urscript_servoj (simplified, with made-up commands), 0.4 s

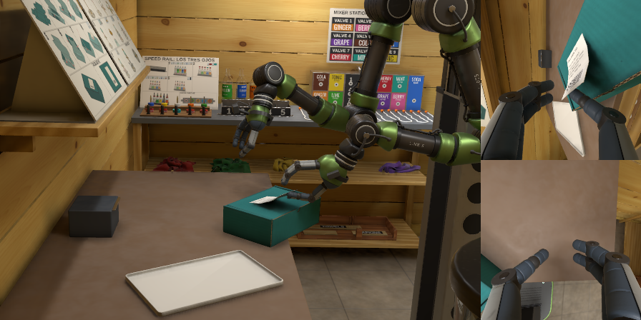R joints -14 6 116 24 -102 94, 533 -106 961, 39 -20 -90, 15 -95 28, 36, tips 0 -27 146, 12 26 147, -12 26 146. L joints -2 -34 134 2 -75 -4, 421 200 937, 91 -9 -41, -41 4 -91, 24, tips 0 22 146, 12 -19 147, -12 -19 147. Torso joints 657. Base. Camera 646 1706 1422, -6 -96 -27, -100 5 3
right: servoj([-0.2413, 0.1034, 2.0318, 0.4153, -1.7765, 1.6338])
right: rq_move(181)
right: set_thumb([0.000, -0.027, 0.146])
right: set_index([0.012, 0.026, 0.147])
right: set_middle([-0.012, 0.026, 0.146])
left: servoj([-0.0276, -0.5893, 2.3474, 0.0280, -1.3071, -0.0700])
left: rq_move(206)
left: set_thumb([0.000, 0.022, 0.146])
left: set_index([0.012, -0.019, 0.147])
left: set_middle([-0.012, -0.019, 0.147])
set_torso([0.657])
set_base([0.000, 0.000, 0.0000])

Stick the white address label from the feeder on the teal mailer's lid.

right: servoj([-0.5200, 0.0898, 1.9921, 0.3051, -1.6408, 1.8410])
right: set_thumb([0.000, -0.028, 0.146])
left: servoj([0.0957, -0.5669, 2.3463, 0.1436, -1.3528, -0.3336])
left: set_index([0.012, -0.019, 0.146])
left: set_middle([-0.012, -0.018, 0.147])
